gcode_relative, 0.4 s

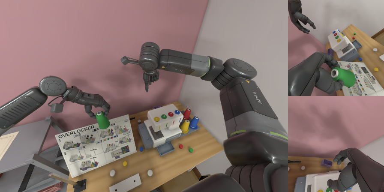R 492 -199 473, 0 0 -100, 87 -50 0, 53, tips 15 13 125, 23 80 126, 7 80 126, -10 40 66, -21 39 59. L 439 78 392, 0 0 -100, -6 100 0, 34, tips 15 -21 124, 24 -70 126, 6 -70 125, -10 -42 56, -22 -41 51. Base. Camera 70 -26 778, 72 -26 -64, -33 -94 0

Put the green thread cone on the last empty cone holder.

T1 G91 G1 X1.2 Y-0.5 Z-0.6 A0.0 B0.0 C0.0 S53.1
T2 G91 G1 X1.1 Y-0.4 Z-0.4 A0.0 B0.0 C0.0 S19.6
M100 (base) 32.5 -23.1 -9.6
